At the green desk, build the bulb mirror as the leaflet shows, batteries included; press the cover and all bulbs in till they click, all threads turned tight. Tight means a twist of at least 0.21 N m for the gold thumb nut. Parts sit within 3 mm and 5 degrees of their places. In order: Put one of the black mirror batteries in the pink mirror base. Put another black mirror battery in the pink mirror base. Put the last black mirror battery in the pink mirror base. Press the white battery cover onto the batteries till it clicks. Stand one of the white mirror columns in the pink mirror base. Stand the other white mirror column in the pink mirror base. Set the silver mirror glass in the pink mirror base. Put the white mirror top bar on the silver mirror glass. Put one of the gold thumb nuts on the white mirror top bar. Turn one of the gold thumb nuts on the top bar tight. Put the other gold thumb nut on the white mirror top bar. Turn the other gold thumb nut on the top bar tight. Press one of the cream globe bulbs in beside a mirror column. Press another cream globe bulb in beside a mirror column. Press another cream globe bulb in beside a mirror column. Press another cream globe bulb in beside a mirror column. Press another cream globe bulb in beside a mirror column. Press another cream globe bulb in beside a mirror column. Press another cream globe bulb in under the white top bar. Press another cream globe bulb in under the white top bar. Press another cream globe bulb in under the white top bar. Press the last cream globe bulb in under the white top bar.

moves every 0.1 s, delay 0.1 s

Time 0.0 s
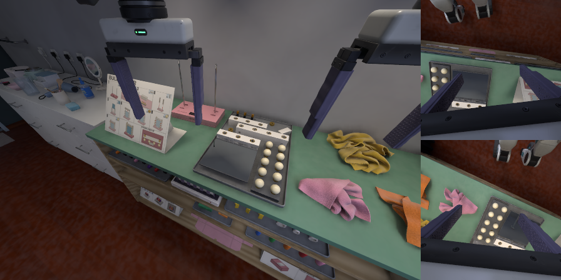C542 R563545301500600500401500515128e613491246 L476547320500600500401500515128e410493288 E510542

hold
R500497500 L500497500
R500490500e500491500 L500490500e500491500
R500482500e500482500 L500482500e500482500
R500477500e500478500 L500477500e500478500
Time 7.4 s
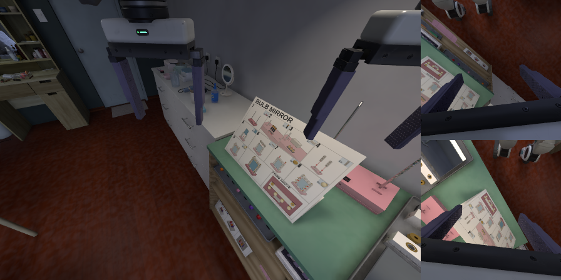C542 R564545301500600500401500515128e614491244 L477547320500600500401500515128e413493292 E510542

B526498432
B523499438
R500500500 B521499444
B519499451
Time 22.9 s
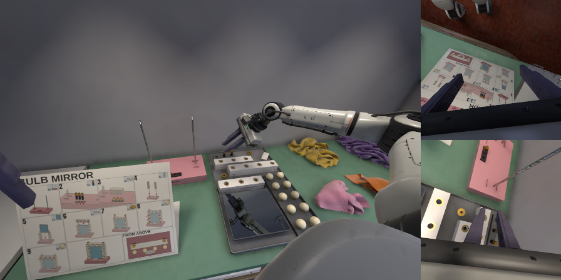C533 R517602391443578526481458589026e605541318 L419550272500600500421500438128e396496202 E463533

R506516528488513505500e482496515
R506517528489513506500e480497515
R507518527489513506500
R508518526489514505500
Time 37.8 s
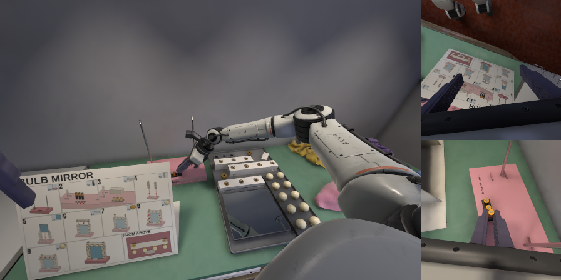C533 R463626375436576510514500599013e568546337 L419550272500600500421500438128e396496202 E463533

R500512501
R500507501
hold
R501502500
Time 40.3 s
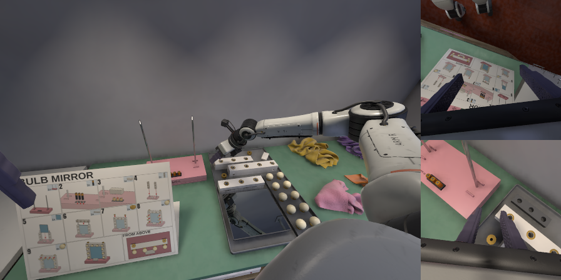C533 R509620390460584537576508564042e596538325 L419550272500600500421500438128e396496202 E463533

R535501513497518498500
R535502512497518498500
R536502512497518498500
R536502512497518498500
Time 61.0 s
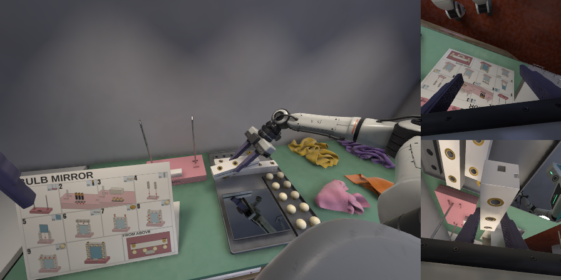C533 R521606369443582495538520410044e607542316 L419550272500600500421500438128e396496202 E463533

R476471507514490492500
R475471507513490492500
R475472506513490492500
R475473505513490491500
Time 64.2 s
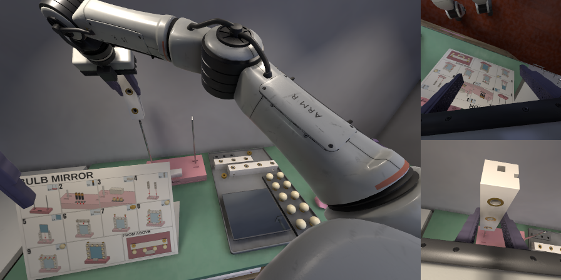C533 R428538382486570570598499520044e508507315 L419550272500600500421500438128e396496202 E463533

R500508499
R500507499
R500505500
hold
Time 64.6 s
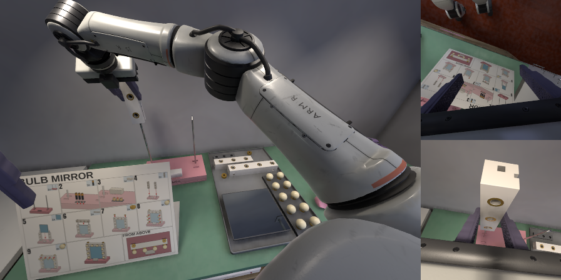C533 R428541382486570570598499520044e509508316 L419550272500600500421500438128e396496202 E463533

hold
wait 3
R500498499
hold
hold
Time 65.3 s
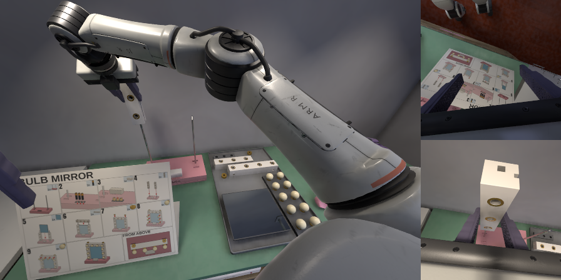C533 R428541382486570570598499520044e509508316 L419550272500600500421500438128e396496202 E463533

hold
R500504500
R500509500
R500511500
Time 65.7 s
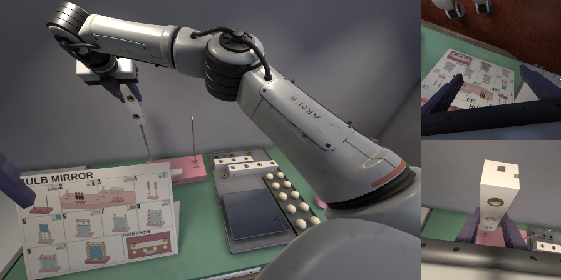C533 R428543382486570570598499520044e509509317 L419550272500600500421500438128e396496202 E463533

R500509500
R500505500
hold
hold
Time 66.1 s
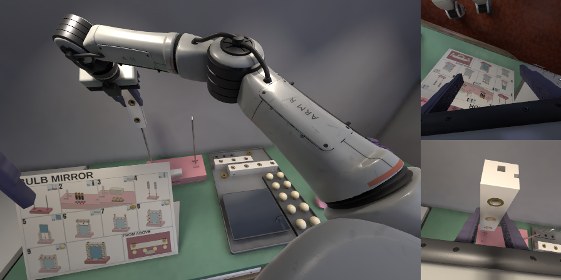C533 R428546382486570570598499520044e510510317 L419550272500600500421500438128e396496202 E463533

R501512500
R500525500
R500535500e505508507
R500538499
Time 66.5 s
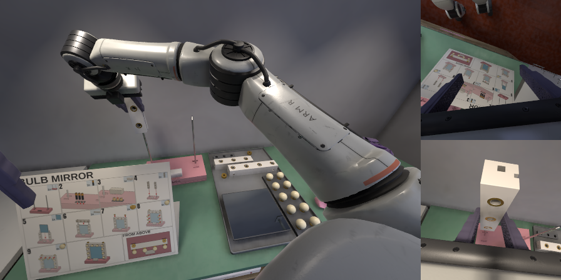C533 R428557382486570570598499520044e511512320 L419550272500600500421500438128e396496202 E463533

R500541499
R500542500
R501542500
R500541499
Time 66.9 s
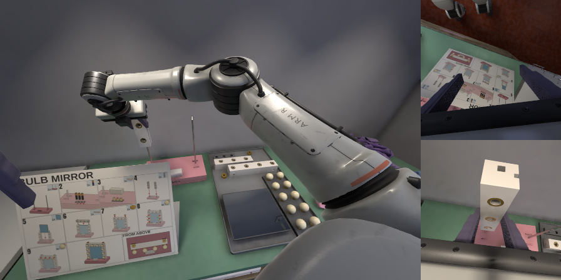C533 R428574382486570570598499520044e512519323 L419550272500600500421500438128e396496202 E463533

R500540499
R500541499
R500541499
R500541499
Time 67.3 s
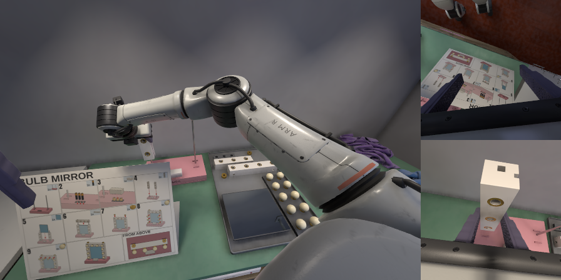C533 R428592382486570570598499520044e510528324 L419550272500600500421500438128e396496202 E463533

R500537500
R500532499
R500523499
R500514499
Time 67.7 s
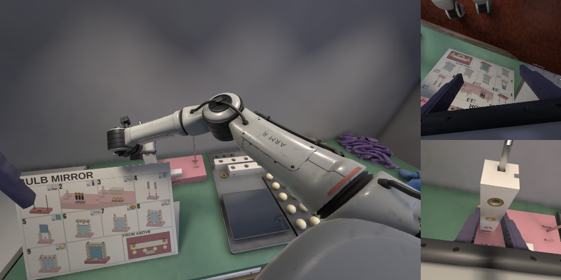C533 R428607382486570570598499520044e508535324 L419550272500600500421500438128e396496202 E463533

R500506499
hold
hold
R500500499500500500512
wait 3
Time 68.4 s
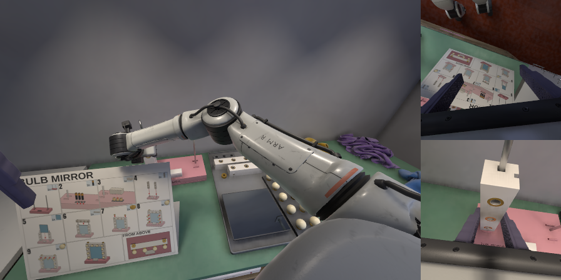C533 R428608382486570570598499520044e508536324 L419550272500600500421500438128e396496202 E463533

hold
hold
R501495496
R503486487
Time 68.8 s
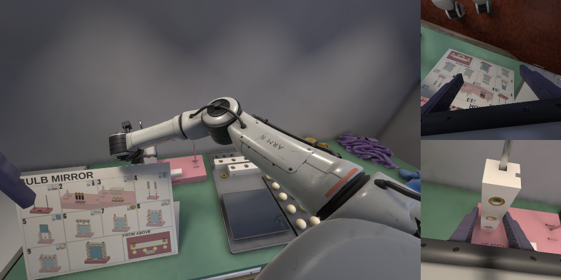C533 R428607381486570570598499520056e508536325 L419550272500600500421500438128e396496202 E463533

R506473480499499498495
R511462477497499494500e507469499
R517457478495498491500
R523456479492496490500
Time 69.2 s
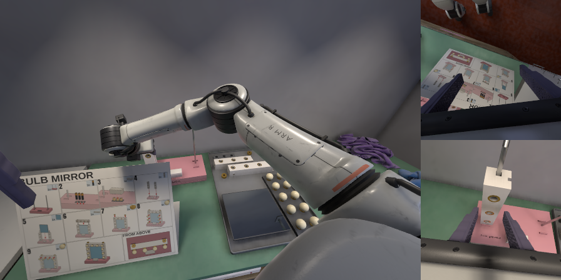C533 R433592372489574567597493523051e513524325 L419550272500600500421500438128e396496202 E463533

R529458482490495492500
R535462484488493496500
R540467486487491499500
R544471489486490501500
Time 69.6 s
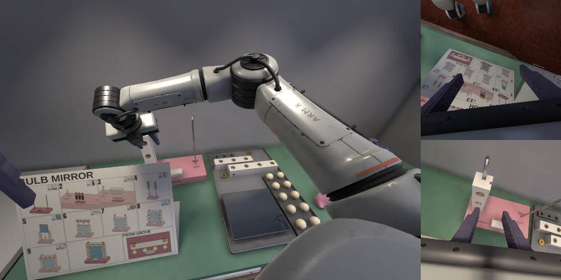C533 R445577365489583555594491532051e530513330 L419550272500600500421500438128e396496202 E463533

R545477493486488503500
R545483497487486505500
R545488500489485506500
R544491503490485507500
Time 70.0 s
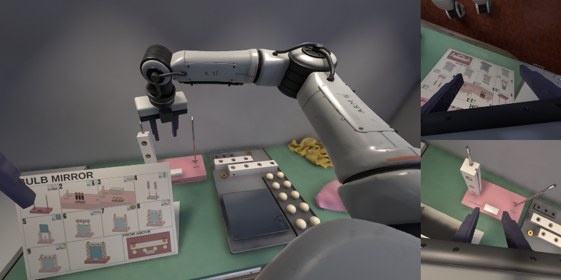C533 R464568363475590536586503551051e559515333 L419550272500600500421500438128e396496202 E463533

R543495506491485507500
R542499509493484507500e551519491
R541503512495483507500
R540505515496483507500
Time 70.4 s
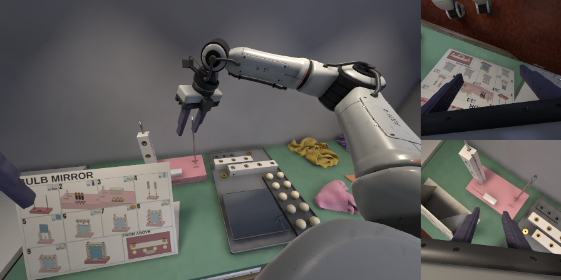C533 R485567367457589516568520570051e582524330 L419550272500600500421500438128e396496202 E463533

R540510518497482506500
R539515522499482505500
R537520525501482505500
R536525527503481504500
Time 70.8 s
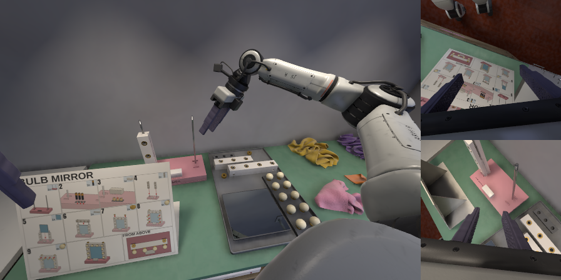C533 R502573376447585501545527585051e592532327 L419550272500600500421500438128e396496202 E463533

R533530528504481502500
R529535529505482500500
R525540528507483499500
R522543527508484499500
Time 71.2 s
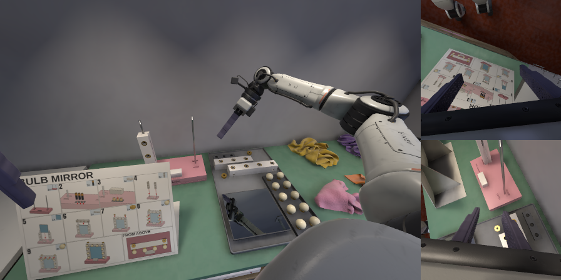C533 R514585387446584492522523595051e589537329 L419550272500600500421500438128e396496202 E463533

R519546525509485498500
R516549522509485498500e480512509
R514551518510486499500e483515508
R512552514510487500500e485518507
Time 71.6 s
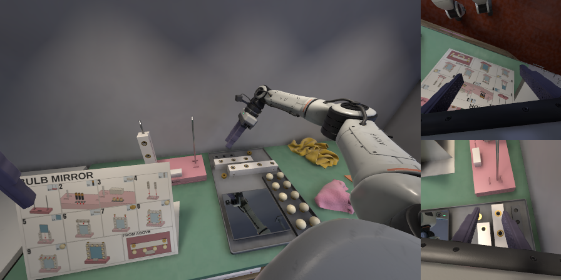C533 R521606397449586490500511599051e580543333 L419551272500600500421500438128e396496202 E463533

R510547510508489500500
R507536506506491500500
R504522503504495500500
R502509501502498500500
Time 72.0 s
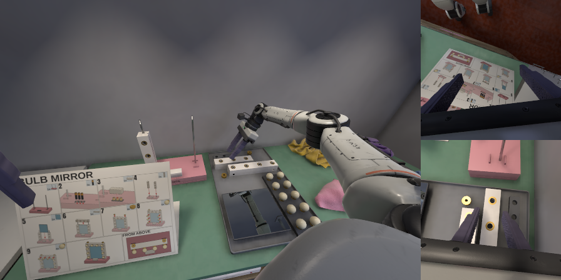C533 R525624401450586491484500599051e575550335 L419550272500600500421500438128e396496202 E463533

hold
hold
hold
hold
R495502492500500499460
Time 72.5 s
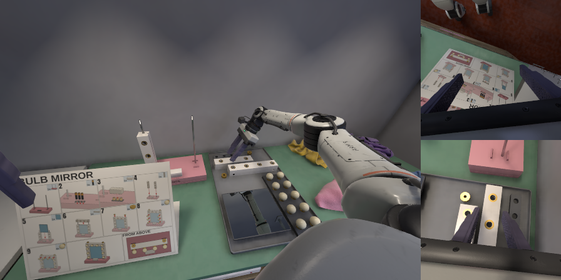C533 R525625401450586492483500599051e575550335 L419550272500600500421500438128e396496202 E463533

R491505484500500499460
R490505481500500500460
R492504483
R495502490
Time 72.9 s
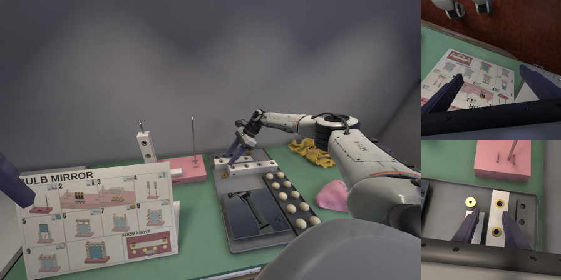C533 R521627393451587492483500599023e583549332 L419550272500600500421500438128e396496202 E463533

R498501497500500500466
R500504500
R500508500
R500508501
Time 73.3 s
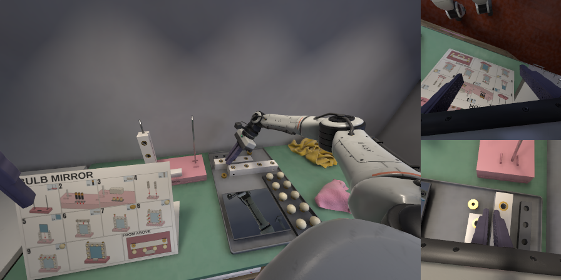C533 R521629393451587492483500599002e583549332 L419550272500600500421500438128e396496202 E463533

R499506502
R500504503
R500504504
R500505504500500499500
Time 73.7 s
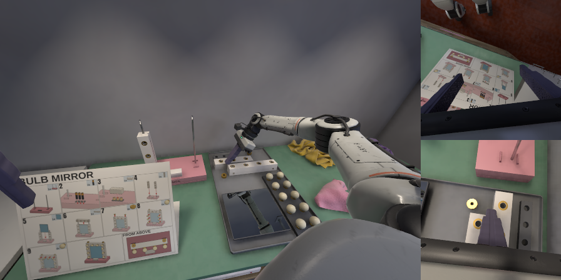C533 R521629394450586492483500599000e581550333 L419550272500600500421500438128e396496202 E463533

hold
hold
hold
R500497499
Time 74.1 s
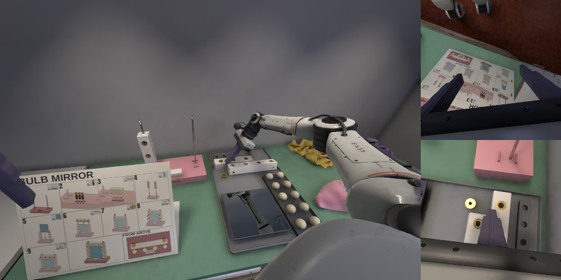C533 R521629395451587492483500599000e580550333 L419550272500600500421500438128e396496202 E463533

R502491500500500499540
R505489509500500500540
R508492517500500500540
R509497520500500500540
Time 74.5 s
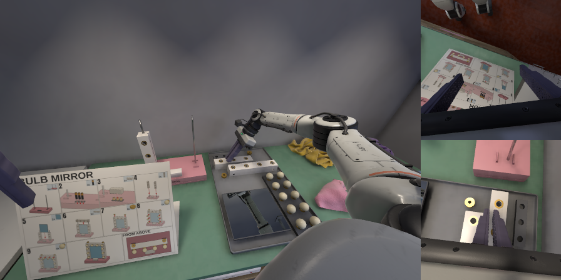C533 R523626398451587492483500599030e578549334 L419550272500600500421500438128e396496202 E463533

R509500517500500500521
R505500510
hold
hold
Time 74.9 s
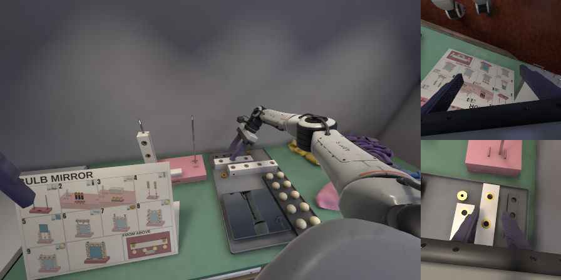C533 R525625403451587492483500599051e571551336 L419550272500600500421500438128e396496202 E463533

hold
hold
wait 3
R496502491500500500460
R492504481500500500460
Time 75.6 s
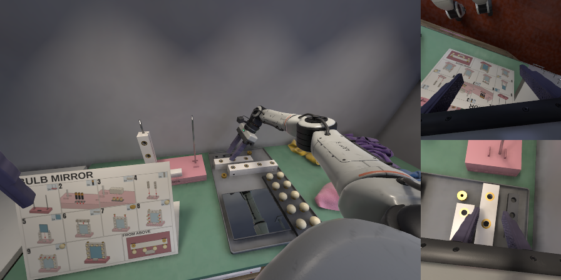C533 R525626402451587492483500599051e573551335 L419550272500600500421500438128e396496202 E463533

R491503476500500501460
R492502479500500501460
R495501487499500501473
R498501495499500500500
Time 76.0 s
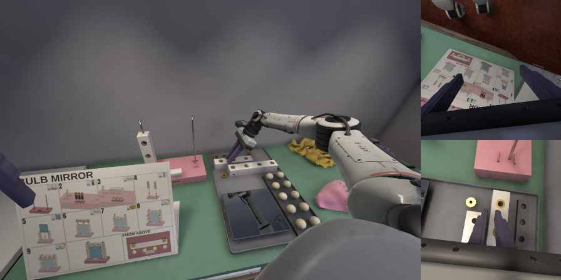C533 R521627393451587492484500599000e583549332 L419550272500600500421500438128e396496202 E463533

R499505499
R500508500
R500508501
R500506502
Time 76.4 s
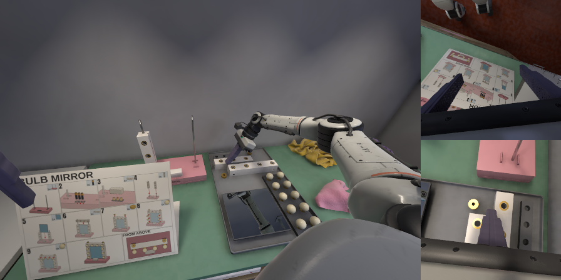C533 R521629393451587491483500599000e582550332 L419550272500600500421500438128e396496202 E463533

R499504504
R499504506
hold
hold
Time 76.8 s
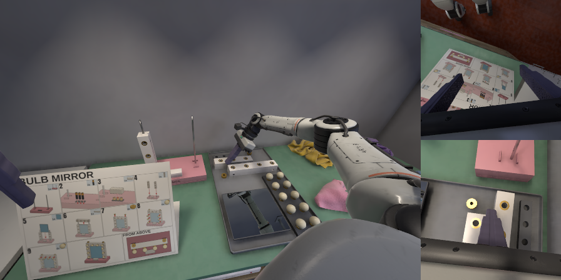C533 R521629394450586491484500599000e581551333 L419550272500600500421500438128e396496202 E463533

hold
R500497501
R501490502500500500540
R505489509500500500540
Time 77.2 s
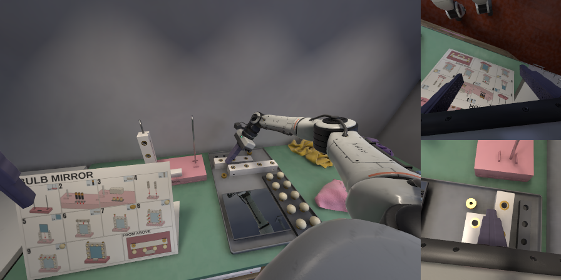C533 R521628394451587491484500599000e581550332 L419550272500600500421500438128e396496202 E463533

R509493517500500500540
R509497519500500500540
R508499517500500500538
R505500510
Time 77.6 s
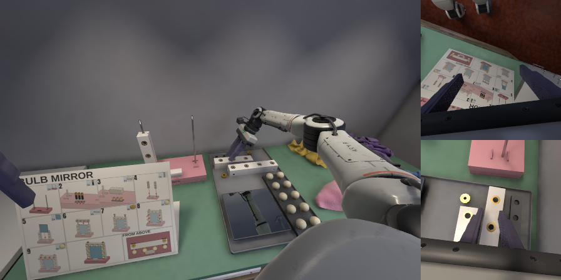C533 R525625402450586491484500599051e572551335 L419550272500600500421500438128e396496202 E463533

hold
hold
R496506500501502499500
R492513498501503499500
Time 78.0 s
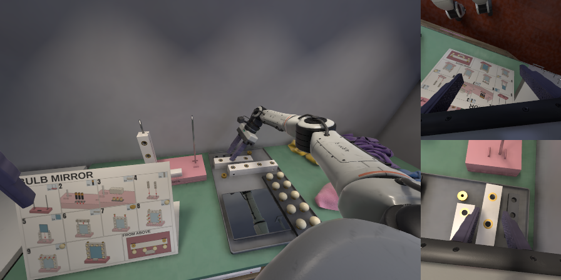C533 R524627402451587493485500599051e571552336 L419550272500600500421500438128e396496202 E463533

R491516498
R492515499500501500500
R492514499
R493512499
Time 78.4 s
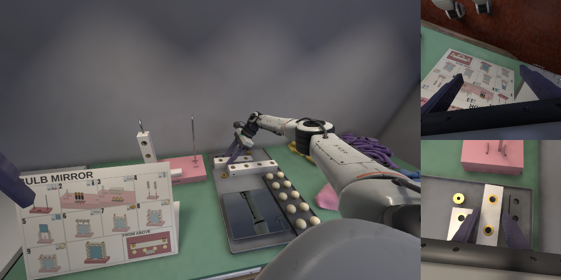C533 R521633402451587493487500599051e570555335 L419550272500600500421500438128e396496202 E463533

R495508499
hold
hold
R501500500500500500460
R501500500500500500460
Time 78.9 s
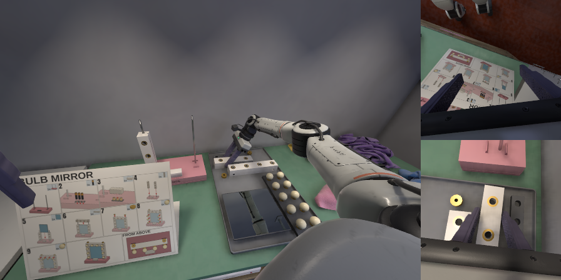C533 R520635401451587493486500599051e569556336 L419550272500600500421500438128e396496202 E463533

R500500500500500500460
hold
R500500501501501500460
R500500501501500500490
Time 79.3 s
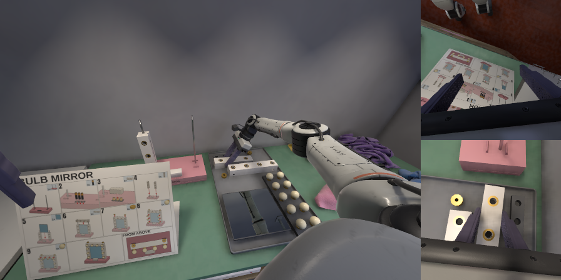C533 R520635401451587493487500599044e570556335 L419550272500600500421500438128e396496202 E463533

R500500500500500500490
R499500500500500500490
R500500500
hold
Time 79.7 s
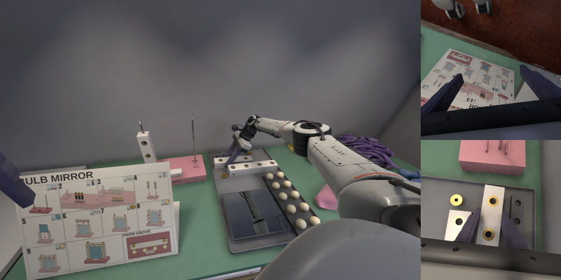C533 R520635402451587494487499599044e570556335 L419550272500600500421500438128e396496202 E463533

hold
hold
hold
R500489500
R500476500e508483501
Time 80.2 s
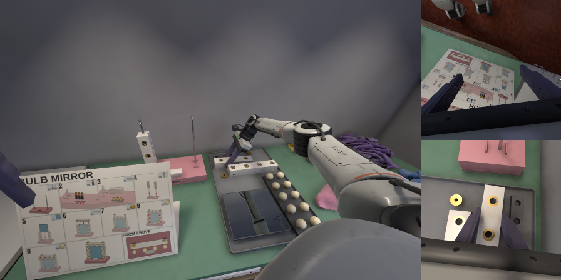C533 R520632401451587494487499599044e571555335 L419550272500600500421500438128e396496202 E463533

R500468500e510480500
R500466500501498499500
R501464500505493498500
R502461500509489497500
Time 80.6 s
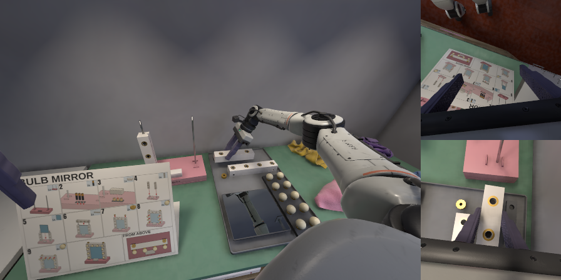C533 R520620401452588495482496598044e576547335 L419551272500600500421500438128e396496202 E463533

R502461500511487496500
R502461499511486496500
R503463499511486495500
R503464500512487495500
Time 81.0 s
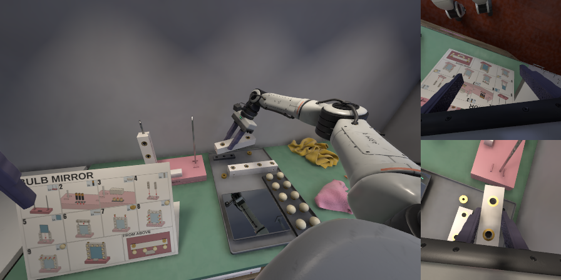C533 R521603401459591501462481591044e582539333 L419551272500600500421500438128e396496202 E463533

R503465499512487495500
R503466499512487495500
R503467499512488495500
R502468499513488495500
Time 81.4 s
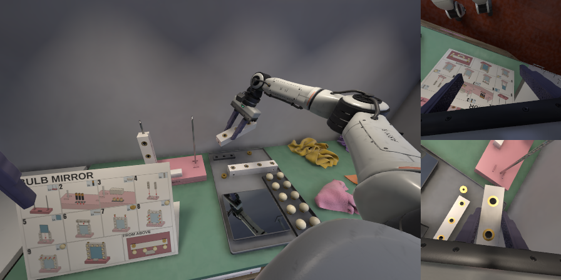C533 R523588401464593512444469577044e586535330 L419550272500600500421500438128e396496202 E463533

R502469498513488494500
R502470498513489494500
R500470498513489494500
R500472498513489494500
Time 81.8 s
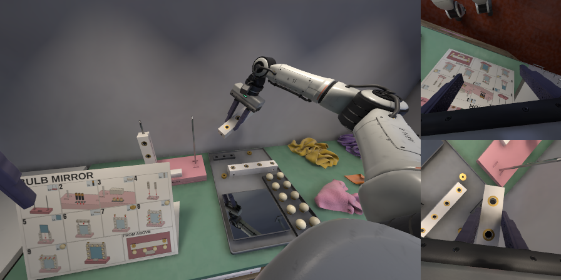C533 R523575400469592525429461559044e590532328 L419550272500600500421500438128e396496202 E463533

R498472498514490494500e507491494
R496473497514490494500e507493494
R494474497515491493500
R492476497515491493500
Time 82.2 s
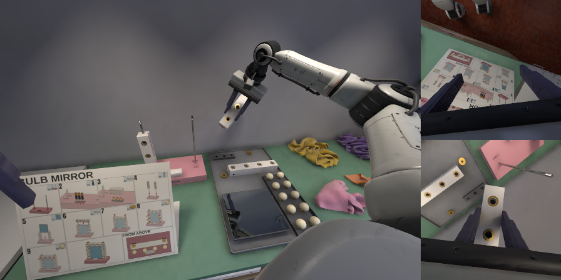C533 R521562399474587542417457536044e593529326 L419550272500600500421500438128e396496202 E463533

R488477497515492493500
R485477497515493493500
R480479496515493493500
R477481496515493492500
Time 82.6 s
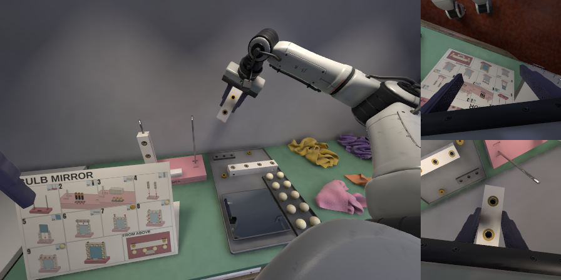C533 R514553398477578558409461516044e592527326 L419550272500600500421500438128e396496202 E463533

R474483496515494491500
R471485496515494491500
R468488496514494490500
R467490496514493490500e478486507
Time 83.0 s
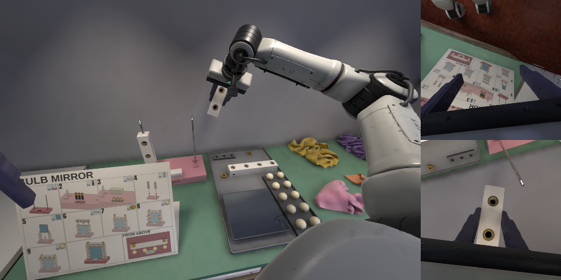C533 R503547396481568571404471502044e585523329 L419550272500600500421500438128e396496202 E463533

R467492496513493489500
R467492496513492489500
R467495496512492489500
R469497497511492489500
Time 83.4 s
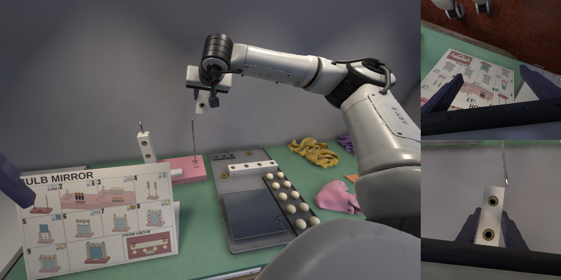C533 R488544394482556581402488487044e574518332 L419550272500600500421500438128e396496202 E463533

R476498497509493491500
R483498498506495494500
R491498499503497497500
hold
